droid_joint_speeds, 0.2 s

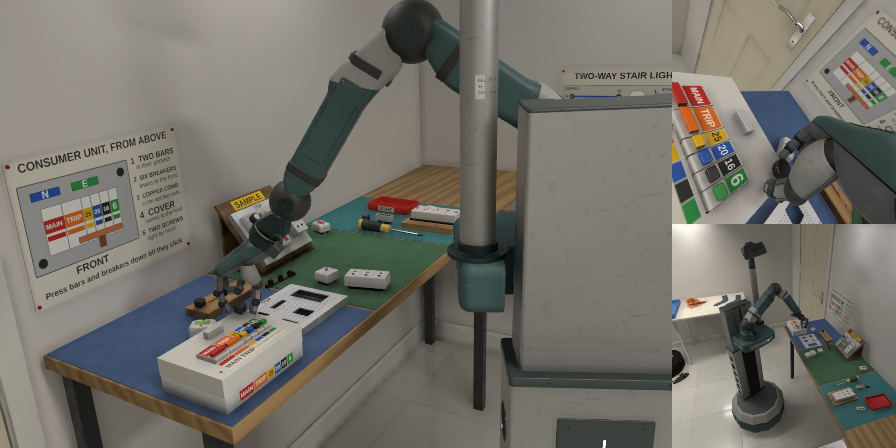R joints -86 45 102 -4 -1, 88 604 83, 1 0 -100, 5 100 0, 21, tips 15 22 124, 15 73 125, 7 44 72. Torso joints 689. Base. Camera -953 240 586, 94 15 -31, 14 -99 -6

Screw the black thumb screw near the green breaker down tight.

[-0.06, -0.07, 0.15, -0.09, 0.07, 0.78, 0.000, 0.000, 0.000, 0.000, 0.000, 0.000, 0.000, 0.000, 0.000, 0.000, 0.000, 0.000, 0.00]
